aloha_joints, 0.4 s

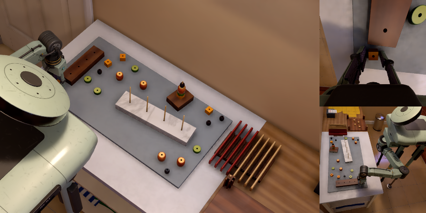R joints -110 95 82 121 -98 -95 -19, 492 312 33, 0 0 -100, 13 -99 0, 37. Torso joints 593. Base. Camera -278 -679 1649, 48 30 -82, 60 -80 6
[-1.927, 1.654, 1.429, 2.112, -1.715, -1.650, -0.328, 0.31, 0.593, 0.000, 0.000, 0.000]

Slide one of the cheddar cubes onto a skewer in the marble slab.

[-1.922, 1.655, 1.429, 2.113, -1.715, -1.650, -0.333, 0.17, 0.593, 0.000, 0.000, 0.000]
